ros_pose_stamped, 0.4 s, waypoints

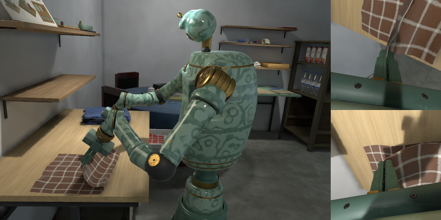R 520 -184 935, 58 1 -81, -81 1 -58, 2. L 513 148 934, 58 0 -82, -82 -1 -58, 2. Base. Camera 239 1055 1397, -3 -97 -26, -100 2 5
right_pose: {position: {x: 0.5200, y: -0.1837, z: 0.9353}, orientation: {x: -0.672, y: 0.674, z: -0.211, w: 0.221}}
right_gripper: {position: 0.0019}
left_pose: {position: {x: 0.5135, y: 0.1485, z: 0.9344}, orientation: {x: -0.678, y: 0.670, z: -0.215, w: 0.213}}
left_gripper: {position: 0.0020}
base: {forward: 0.0000, left: 0.0000, turn_left: 0.000}

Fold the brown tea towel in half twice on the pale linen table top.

right_pose: {position: {x: 0.5197, y: -0.1832, z: 0.9354}, orientation: {x: -0.672, y: 0.675, z: -0.212, w: 0.221}}
right_gripper: {position: 0.0003}
left_pose: {position: {x: 0.5132, y: 0.1490, z: 0.9344}, orientation: {x: -0.678, y: 0.670, z: -0.214, w: 0.213}}
left_gripper: {position: 0.0009}
base: {forward: 0.0462, left: -0.0002, turn_left: -0.001}
